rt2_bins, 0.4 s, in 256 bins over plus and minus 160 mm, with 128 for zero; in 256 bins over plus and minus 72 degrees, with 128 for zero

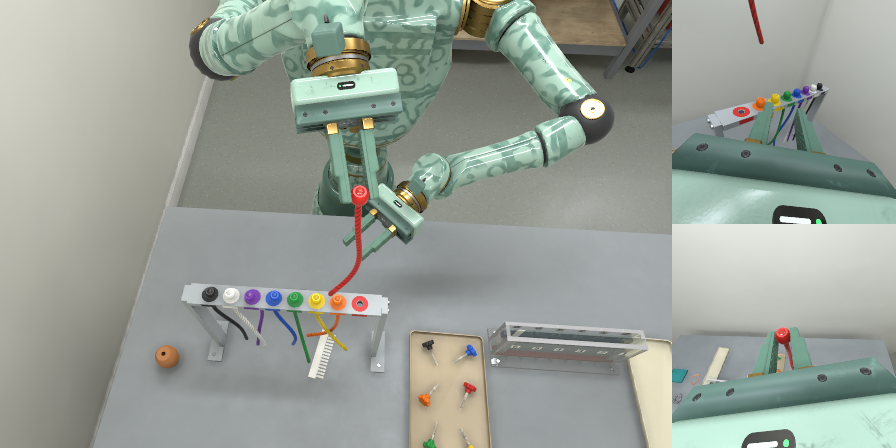R 641 0 711, 83 21 -51, 25 -97 1, 18. L 531 5 374, 71 -69 -14, -69 -72 0, 30. Base. Camera 919 -1 1109, -51 -4 -86, -8 100 0

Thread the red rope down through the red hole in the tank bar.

0 120 140 112 128 128 128 254 128 128 128 128 128 128 185 128 128 128
